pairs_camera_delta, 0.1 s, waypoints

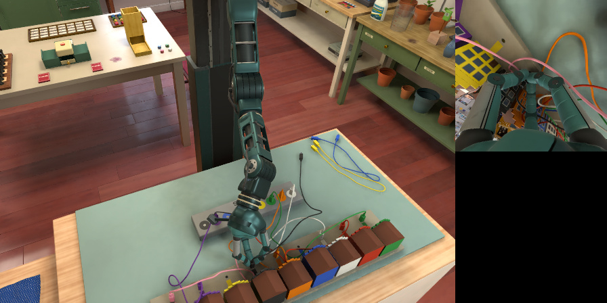R 61 287 874, 11 93 36, 68 -34 65, 1, tips 0 -13 152, 0 0 150, -12 7 152. Base. Camera 1708, 0 -72 -70

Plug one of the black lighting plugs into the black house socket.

position x=+0 y=-1 z=-1 rotation rx=-0.1 ry=-0.6 rz=+0.1 grip=-1 thumb thumb_x=+0 thumb_y=+13 thumb_z=-7 index index_x=-13 index_y=-7 index_z=-10 middle middle_x=+17 middle_y=-10 middle_z=-10 | base forward=+0 left=+0 turn_left=+0.0
